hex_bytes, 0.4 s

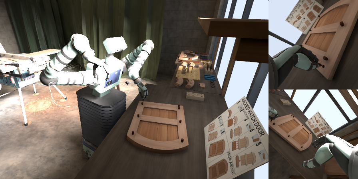R -172 295 770, 0 100 0, 96 0 -28, 59, tips 12 3 104, 18 75 105, 3 75 105. L 74 560 1045, 4 100 2, -83 2 56, 4, tips 13 -32 105, 20 -45 105, 5 -51 106. Base. Camera 641, 1 43 90, 100 -1 0

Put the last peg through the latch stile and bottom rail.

8008008008008008004748008008008008008008008008008058148D684378B7FEFFF800800800800800800800800800800800800
